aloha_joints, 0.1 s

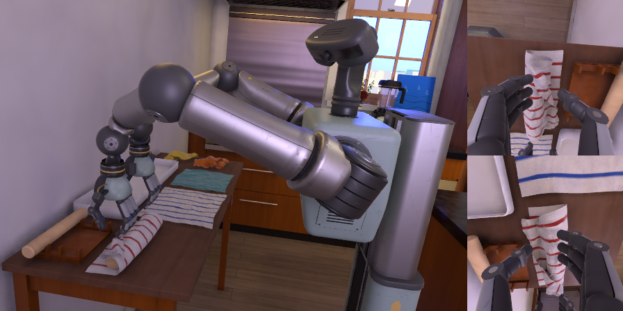R joints 118 11 -127 81 -63 32 -23, 607 -97 109, -1 0 -100, -100 -1 1, 41, tips 0 -30 145, 23 28 146, 0 28 147, -23 28 147. L joints 115 11 -122 80 -67 28 -22, 604 77 105, 1 -1 -100, 100 0 1, 40, tips 0 30 145, 23 -28 147, 0 -28 146, -23 -28 147. Torso joints 683. Base. Camera 210 829 545, 12 -96 -27, -99 -14 8
[2.004, 0.193, -2.126, 1.401, -1.166, 0.482, -0.382, 0.32, 0.000, 0.030, 0.145, 0.023, -0.028, 0.147, 0.000, -0.028, 0.146, -0.023, -0.028, 0.147, 2.052, 0.199, -2.217, 1.409, -1.107, 0.551, -0.394, 0.32, 0.000, -0.030, 0.145, 0.023, 0.028, 0.146, 0.000, 0.028, 0.147, -0.023, 0.028, 0.147, 0.683, 0.000, 0.000, 0.000]

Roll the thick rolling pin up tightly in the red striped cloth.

[2.038, 0.222, -2.101, 1.478, -1.168, 0.427, -0.337, 0.32, 0.000, 0.030, 0.145, 0.023, -0.028, 0.147, 0.000, -0.029, 0.146, -0.023, -0.029, 0.146, 2.088, 0.236, -2.188, 1.495, -1.101, 0.477, -0.344, 0.33, 0.000, -0.031, 0.145, 0.023, 0.028, 0.146, 0.000, 0.029, 0.147, -0.023, 0.028, 0.147, 0.683, 0.000, 0.000, 0.000]
